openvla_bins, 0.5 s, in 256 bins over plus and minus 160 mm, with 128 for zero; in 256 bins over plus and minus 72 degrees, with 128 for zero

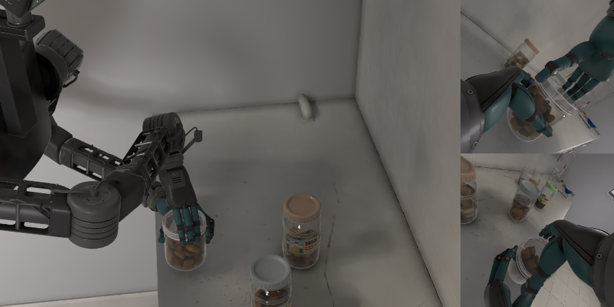R -100 157 1755, 3 78 62, 31 58 -75, 96, tips 15 -19 119, 21 112 121, 4 113 122, -13 113 118. L -102 194 1791, 11 70 -70, -99 12 -4, 91, tips 15 12 123, 21 -94 126, 4 -93 125, -13 -92 121. Base. Camera 1349, -3 -79 -61

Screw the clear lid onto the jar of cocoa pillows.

126 128 128 128 127 126 255 128 128 128 128 128 128 128 128 128 128 128 128 128 128 128 128 128 128 203 129 129 128 128 128 128 128 128 128 128 128 128 128 128 128
